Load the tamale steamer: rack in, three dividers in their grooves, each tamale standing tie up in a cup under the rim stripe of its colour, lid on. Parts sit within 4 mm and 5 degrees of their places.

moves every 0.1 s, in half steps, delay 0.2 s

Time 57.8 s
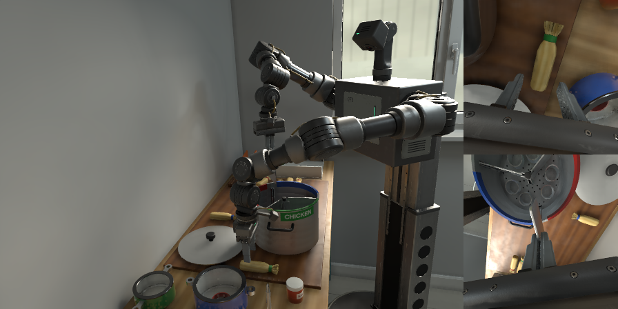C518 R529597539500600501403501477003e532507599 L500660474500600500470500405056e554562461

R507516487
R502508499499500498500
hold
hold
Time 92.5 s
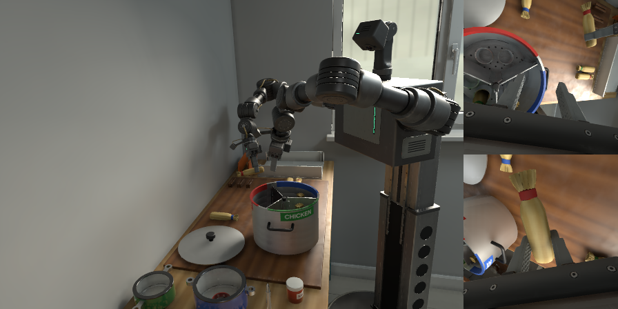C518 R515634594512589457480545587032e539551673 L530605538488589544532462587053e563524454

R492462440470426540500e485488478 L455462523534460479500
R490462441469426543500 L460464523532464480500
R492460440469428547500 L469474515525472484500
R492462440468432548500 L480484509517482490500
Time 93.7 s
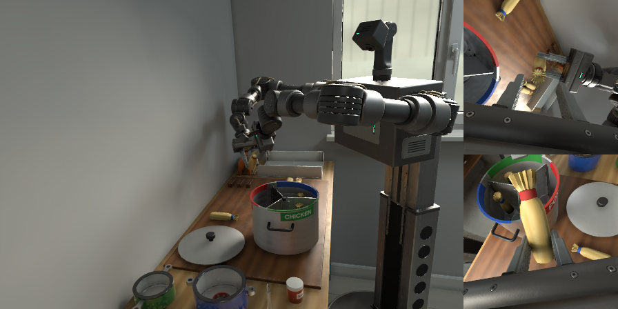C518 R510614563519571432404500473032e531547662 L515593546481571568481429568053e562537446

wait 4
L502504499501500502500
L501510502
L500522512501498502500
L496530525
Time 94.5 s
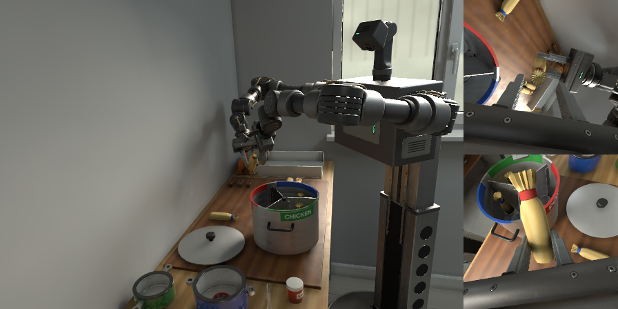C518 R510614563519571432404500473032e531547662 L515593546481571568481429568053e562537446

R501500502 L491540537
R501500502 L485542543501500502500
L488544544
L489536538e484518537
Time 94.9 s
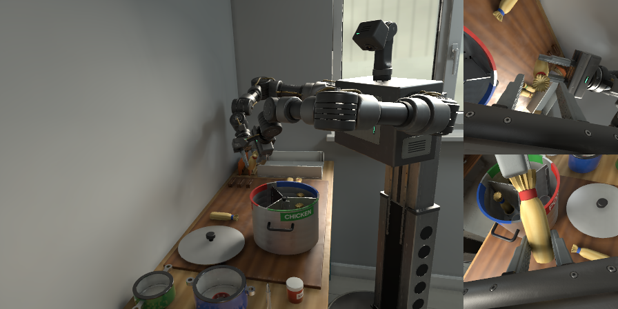C518 R510614563519571432404500473032e531547662 L514599551479570568481429568053e560541450

Re499492498 L493524525e491508526
L496514514500500500500e494506515
Le497508506
hold
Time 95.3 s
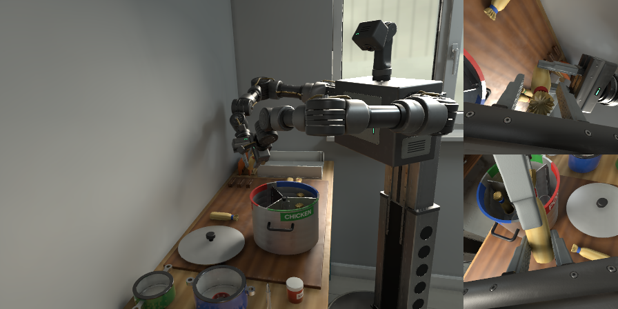C518 R510614563519571432404500473032e532546662 L511607559479570569482428567053e556546458

hold
L500500500500500500471
hold
hold
L502500499
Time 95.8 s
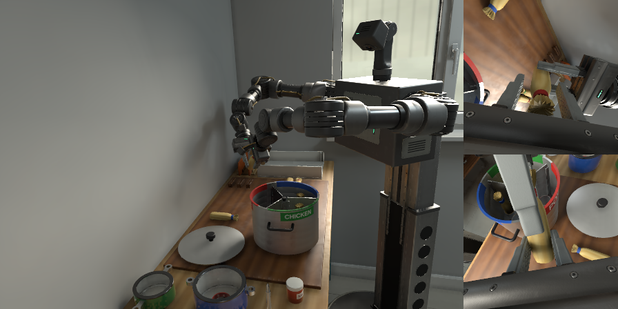C518 R510614563519571432404500473032e532546662 L511608559479570569481428567053e556547458

hold
hold
hold
hold
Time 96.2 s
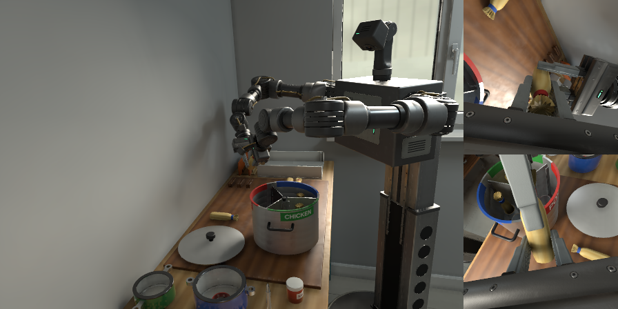C518 R510614563519571432404500473033e531546662 L511608559479570569482428567028e556547458

R500500500500500500522
hold
hold
hold
hold
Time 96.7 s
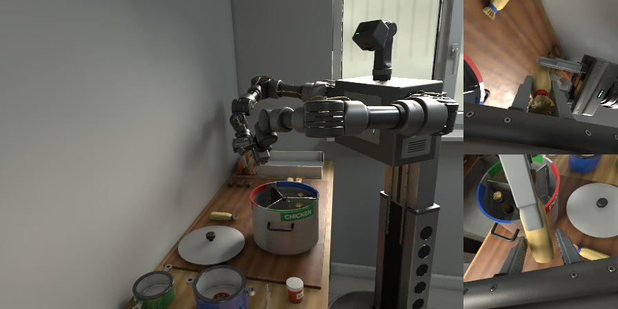C518 R510614563519571432404500473055e531546662 L511608559479570569481428567028e556547458

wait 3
R498490508 L502498492499494494500
R494482517 L505498481495488487500
R488476527504506495500 L510498465491478475500
R481480531510516490500 L514496451486468467500
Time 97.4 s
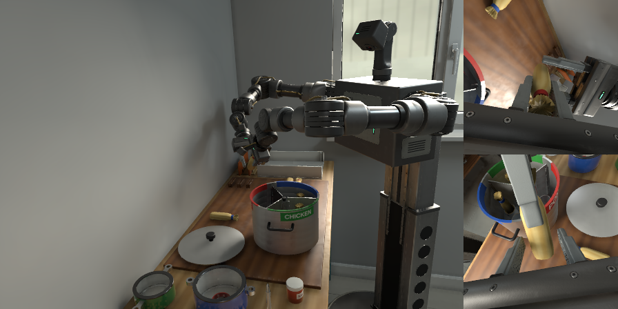C518 R510613564519571432404500473055e532546662 L511608558480571567477430567027e556547458

R469504522524532482500 L515496441484462463500
R459534505534548474500 L516496436481458462500
R452558493540562468500 L515494429479456463500
R449568487541572470500 L514494428480454465500e510458501
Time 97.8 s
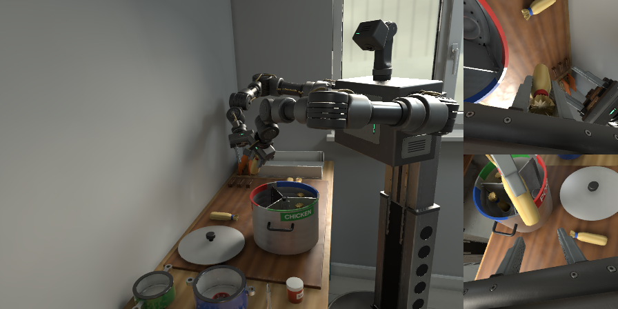C518 R505612569515577438401512491055e533543663 L514607548483582555447445565027e557541456

R449570487541576475500 L513494429480452468500
R452568488538578478500 L512492431479452471500
R450566489535580485500 L512494436476450474500
R450568489533582489500e470518411 L509498440475448475500
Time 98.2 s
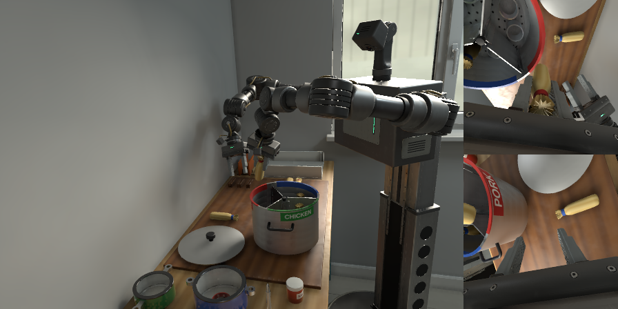C518 R494626567506590457416527546055e525544649 L517606533489592537416471546027e559533456

R448568490531586494500 L504502447476448477500
R448568490530588499500 L503506457476448482500e499468542
R450568489525586504500 L502510467475450484500e500464553
R450564489521584509500 L500510475475454489500e498468558
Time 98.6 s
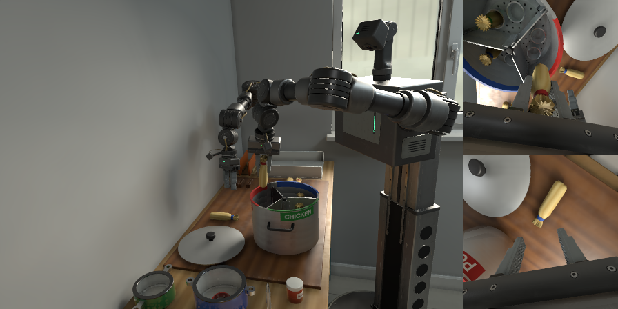C518 R482643564492598483469514594055e517551625 L519606520496599515401494510027e560527462

R455562493518574511500 L498516485482464492500e496486546
R462558494513560511500 L498520492488476495500e495496532
R475546496508538509500 L500520496e497498520
R486530496504518507500 L499512498498498501500e500496509
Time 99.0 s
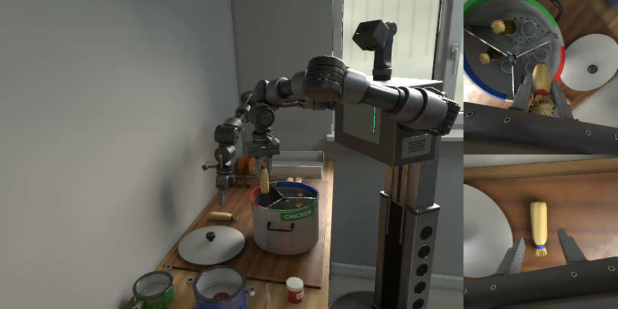C518 R472656563483598503521501598055e516561606 L518609516500600501401500483027e559523471

R496514500502506503500 L502506499e501498502
hold
R501500502 L503498501500500500500
hold
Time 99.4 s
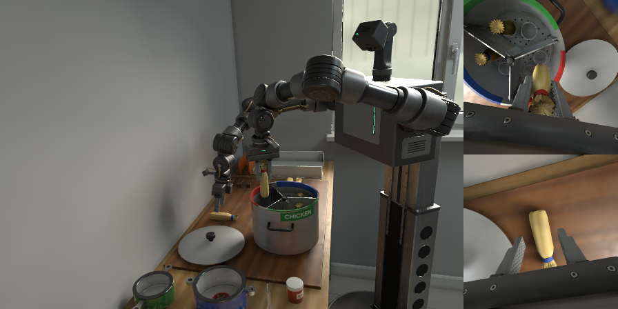C518 R471660563480598506530500596055e517565602 L518611515500600500402500482027e559522473

hold
R497504499 L500500500
R496510500 L500502500
R494524501 L500508500497500499500
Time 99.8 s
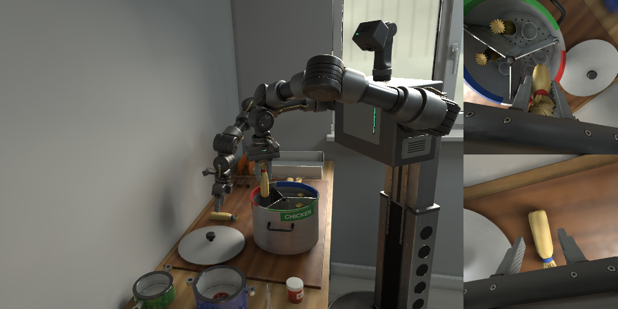C518 R470660563480598506529500596055e517565602 L518611515500600500402500482027e559522472

R489536501 L500518500
R488544502 L500540500497500499500
R490544503 L498562501
R494534501 L500574500
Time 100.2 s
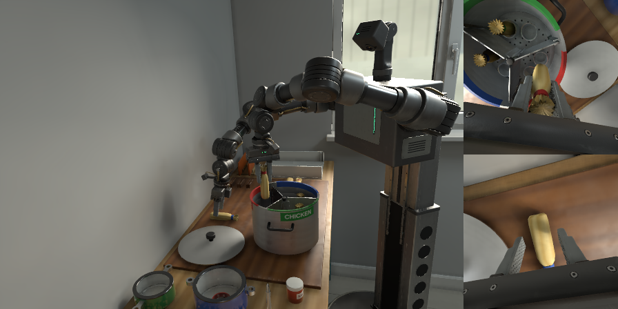C518 R469666563480598506529500596055e517568600 L518614515500600498402500482027e559523473

R496520500 L500578500
R498508501 L500576500
L502572499e489544504
L502564499
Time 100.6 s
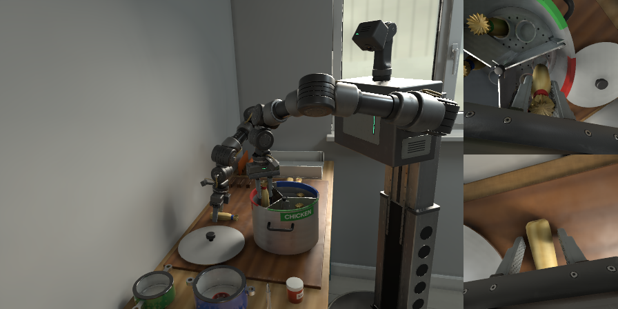C518 R467672563480598506529500596055e518574597 L518632515501600498402500482027e554537474

L501556502
L500548500
L500538500
L500526500
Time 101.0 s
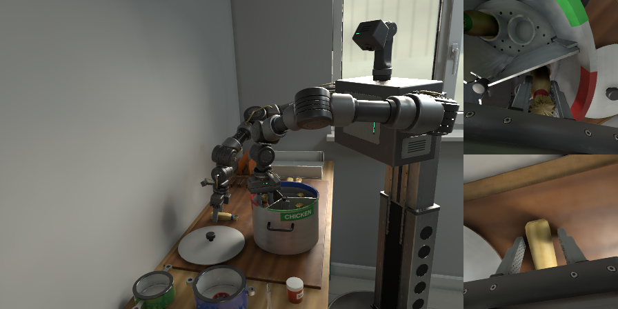C518 R467672563480598506529500596055e518574597 L518643516501600498402500482027e553543475

L501514502
L503506501
hold
hold
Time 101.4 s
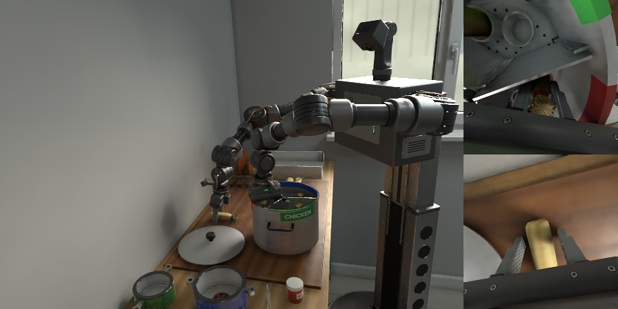C518 R467672563480598506529500596055e518574597 L518649516500600498402500482027e552548476

hold
R500500500500500500475 L500500500500500500513
hold
hold
hold
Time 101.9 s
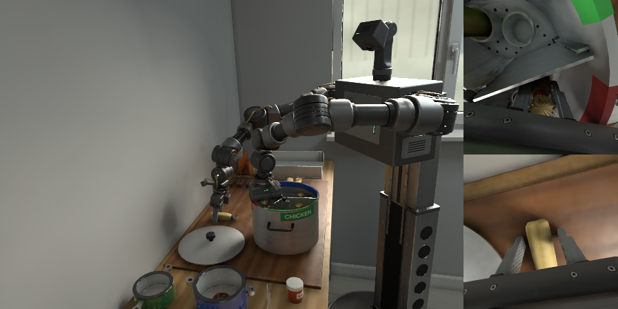C518 R467672563480598506529500596055e518574597 L518649515500600498402500482034e552548476

hold
hold
hold
hold
hold
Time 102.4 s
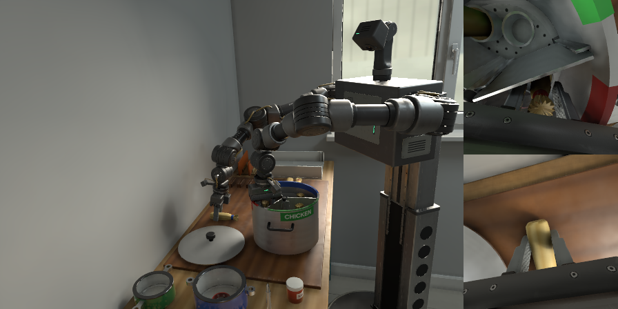C518 R467672563480598506529500596033e518574597 L518649515500600498402500482040e552548476

R502492499 L500492500
R502480499500502500500 L500480500
R506458499495506498500 L500456500
R521440500488512495500 L502434499
R541424500475526489500 L503412501
R563416497464540481500 L505402504503506501513e517428490
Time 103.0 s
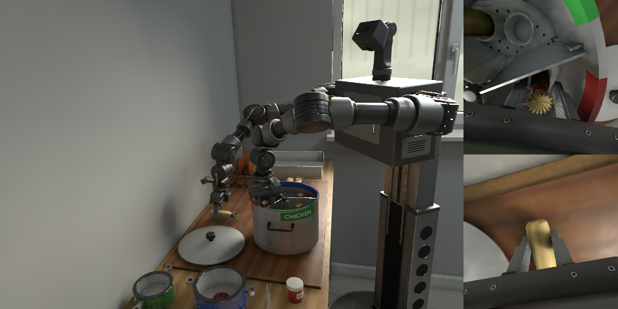C518 R468668563481598505531501595033e518571599 L518644515500600498402500482040e553545475

R577412493457548473500 L509402511509522504500e523426476
R585414491457548469500 L515408519517540506500e527432459
R589416487461546467500 L522414527525558511500
R591420483465542467500e520492592 L528418533530574517500
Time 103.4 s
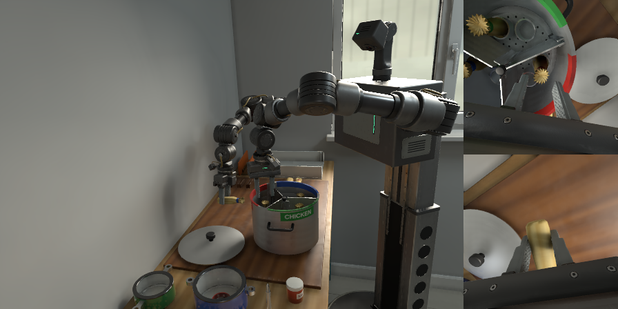C518 R482649562493598482559518578033e517563627 L519622517498600503400498493048e558527469

R594422479468538468500 L531420535533582525500
R596424478473534469500 L531420535533580530500
R599430476478530469500 L531418538530578536500
R598436474479526471500 L531418538528576542500
